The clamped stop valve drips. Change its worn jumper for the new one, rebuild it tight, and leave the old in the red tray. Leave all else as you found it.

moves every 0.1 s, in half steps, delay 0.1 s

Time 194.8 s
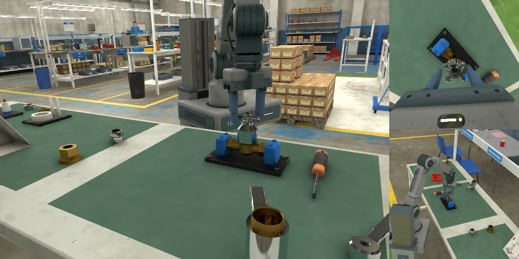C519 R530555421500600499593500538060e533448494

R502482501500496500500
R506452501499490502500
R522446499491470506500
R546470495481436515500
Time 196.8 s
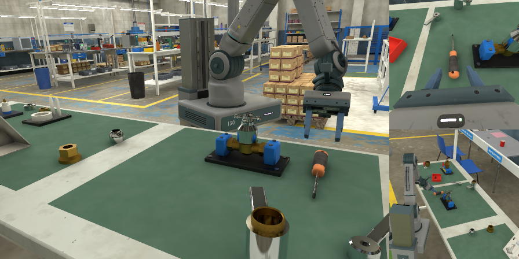C519 R576566417468567433409500542060e569455499

hold
hold
R497526488500502500496e524518486
R493550477500504500500
R490560467
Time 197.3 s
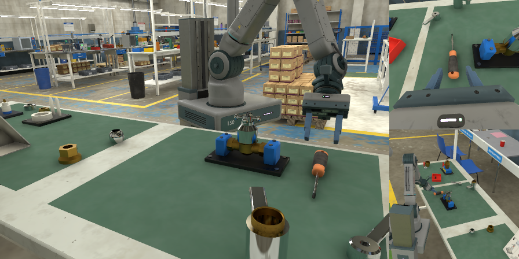C519 R575570416468567433410500543056e571456499

R484548467
R483534471
R489522478
R495512487
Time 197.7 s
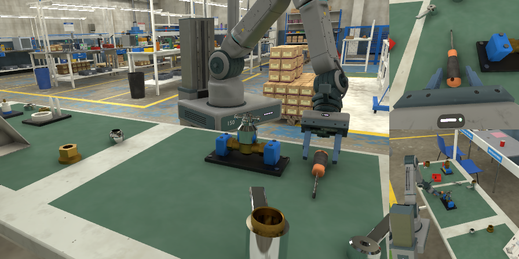C519 R573579409467567433410500544056e576464491

hold
hold
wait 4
R502500501
hold
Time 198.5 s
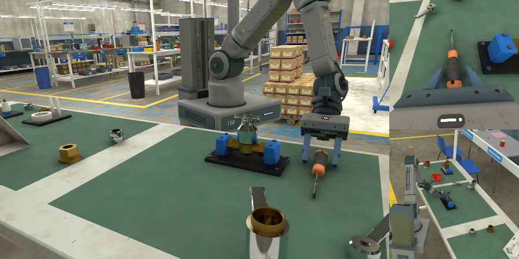C519 R573580408467567433410500544056e576465490

R500500500
hold
R498500500500500500471
R500500500
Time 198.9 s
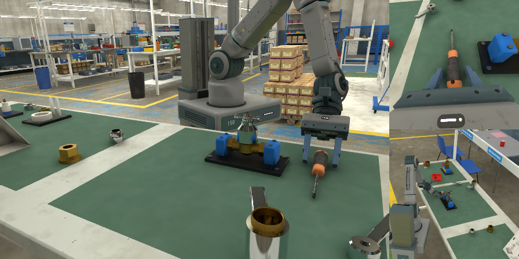C519 R573580408467567433410500544041e577465490

hold
hold
R500494500500502500500
R500470498499504496491
R501444496500508490500
